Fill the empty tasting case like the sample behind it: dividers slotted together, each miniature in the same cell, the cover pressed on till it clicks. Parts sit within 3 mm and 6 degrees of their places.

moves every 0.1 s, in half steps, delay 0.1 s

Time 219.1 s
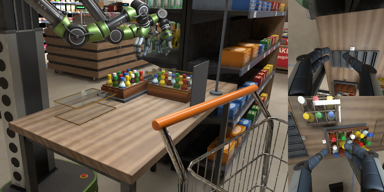C519 R499558597490599491447487416040t500471645i512528646m488528646e422531552 L534569682488599510574516434032t500526645i512476647m488476647e454539651

hold
L498496498
hold
hold
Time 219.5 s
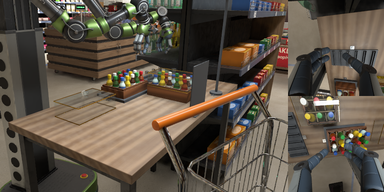C519 R499555597490599491447487416040t500471645i512528646m488528646e422527552 L534566682488599510574516434032t500526645i512476647m488476647e454535651

R498496498
hold
R488500486
R478504471500502498500
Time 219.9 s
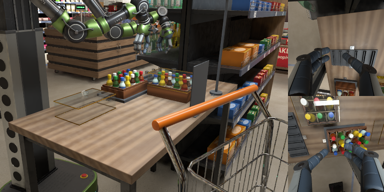C519 R499555597490599491447487416040t500471645i512528646m488528646e422527552 L534566682488599510574516434032t500526645i512476647m488476647e454535651

R460510443502504498500
R442514417502508498500
R429520399502510498500
R424522392502510498500
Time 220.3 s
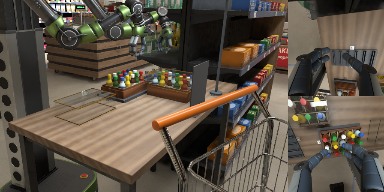C519 R492557586491599493444489418040t500471645i512528646m488528646e416534547 L534566682488599510574516434032t500526645i512476647m488476647e454535651

R422524390501510496500
R422524392500510498500
R422526392500510498500
R424526392500510498500
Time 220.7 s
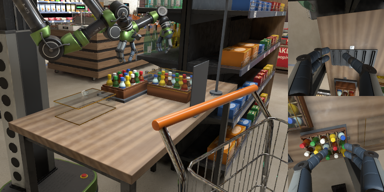C519 R479562567493600494439491421040t500471645i512528646m488528646e400544536 L534566681488599510574516434032t500526645i512476647m488476647e454535651

R424526390502510498500
R424526390502510498500
R424528392502510498500
R424528392499510496500
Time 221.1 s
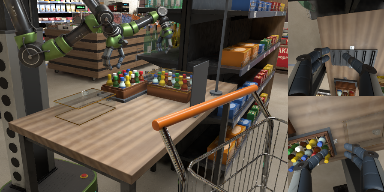C519 R466567547494600496434493425040t500471645i512528646m488528646e384551527 L534566681488599510574516434032t500526645i512476647m488476647e454535651

R424530394499510496500
R424532394500508498500
R427536395502508498500
R429538399502508498500
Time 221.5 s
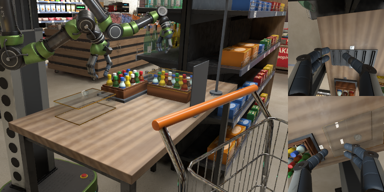C519 R453572529497600497430496429040t500471645i512528646m488528646e366553524 L534566682488599510574516434032t500526645i512476647m488476647e454535651

R442540417500508498500
R460536443
R477526469498504500500
hold
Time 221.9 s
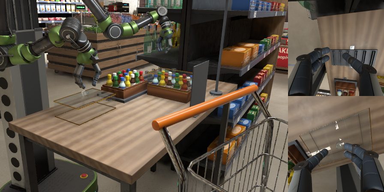C519 R443579515498600498427497432040t500471645i512528646m488528646e354552526 L534566681488599510574516434032t500526645i512476647m488476647e454535651

hold
hold
R496524501t500502500i500498500m500498500
R494546501t500505500i500496500m500495500
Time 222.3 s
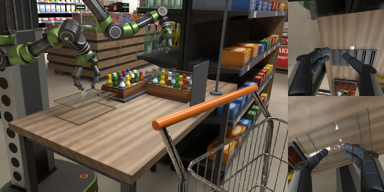C519 R443580514497600498426496433040t500471645i512528646m488528646e353552527 L534566682488599510574516434032t500526645i512476647m488476647e454535651

R494550501
R494538499t500504500i500496500m500495500
Rt500504500i500496500m500495500
R498508498t500504500i500496500m500495500
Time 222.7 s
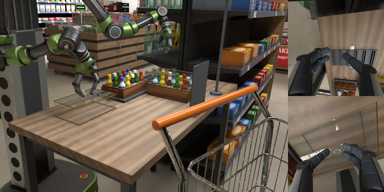C519 R442588515497600498426496433029t500476645i512524646m488522646e350552528 L534566682488599510574516434032t500526645i512476647m488476647e454535651

Rt500504500i500496500m500495500
Rt500504500i500496500m500495500
Rt500505500i500496500m500500499
Ri500496500m500500499
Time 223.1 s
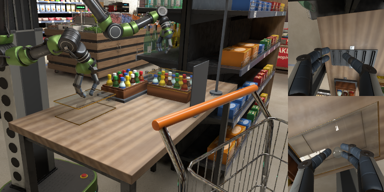C519 R442589515497600498426496433021t500480645i512519646m488519647e350552528 L534566682488599510574516434032t500526645i512476647m488476647e454535651

Rt500505500i500501500m500501500
R498498500t500505500i500501500
R498482500t500505500
R498460502t500504498i500497499m500497499
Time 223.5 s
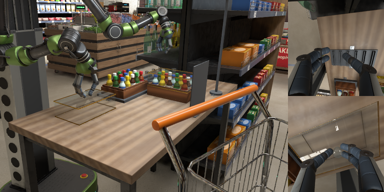C519 R442588515497600498426496433018t500485646i512520647m488520647e350552528 L534566682488599510574516434032t500526645i512476647m488476647e454535651

R503424508t500512494i500488496m500489496
R507394519t500520489i500481493m500481493
R517382536t500520489i500482493m500482493
R526388555t500513493m500488495
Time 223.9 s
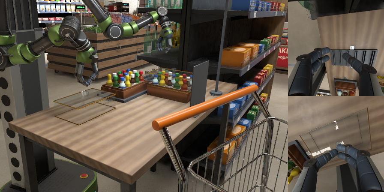C519 R443575517498600497426496433000t500499639i512507642m488508642e354552526 L534566681488599510574516434032t500526645i512476647m488476647e454535651

R536406570t500491508i500504505m500504505
R526438555t500491508
R512472531t500494506i500502503m500502503
Rt500500502i500497501m500497501
